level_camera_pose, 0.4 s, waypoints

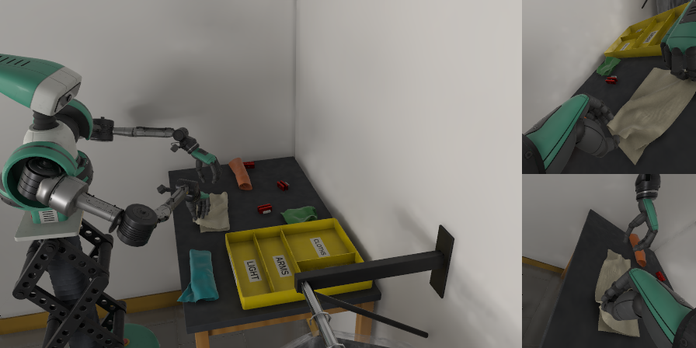R -275 1017 1598, 0 100 5, 13 -5 99, 0, tips 14 40 125, 21 52 126, 4 52 126, -13 47 122, -28 49 109. L -242 978 1810, 7 99 -12, -95 10 30, 30, tips 15 -25 124, 21 -70 125, 4 -70 125, -12 -70 122, -27 -72 109. Base. Camera 1069, -1 47 88, 100 3 0
R431754649500600505513495599000t500500500i500500500m500500500r500500500l500500500 L440745703507599488405510530030t500500500i500500500m500500500r500500500l500500500 B500500500

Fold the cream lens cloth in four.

R433740652505599514530485594000t502521492i499489495m500493496 L437738706514595473402517511030t500501500i500501500m500501501l500499500
